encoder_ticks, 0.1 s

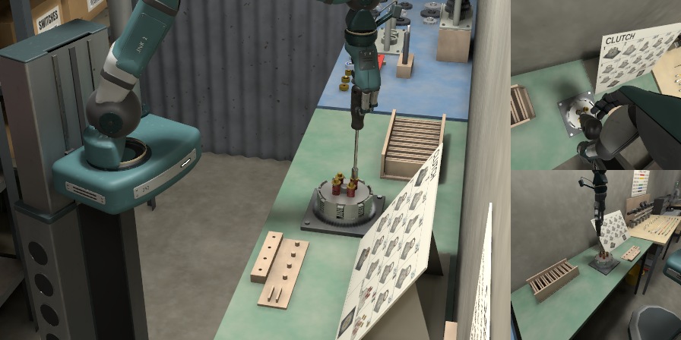R joints -36 21 85 74 79, 459 330 303, -44 41 -80, 58 -55 -60, 54, tips 15 13 124, 24 81 125, 7 81 125. Torso joints 663. Base. Camera 1182 -1097 1041, -50 71 -50, 83 56 -2
1643,2290,3012,2893,2950,54,15,13,124,24,81,125,7,81,125,663,0,0,2048

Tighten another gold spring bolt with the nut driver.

1640,2328,2956,2910,2623,54,15,13,124,24,82,125,7,81,125,663,0,0,2048
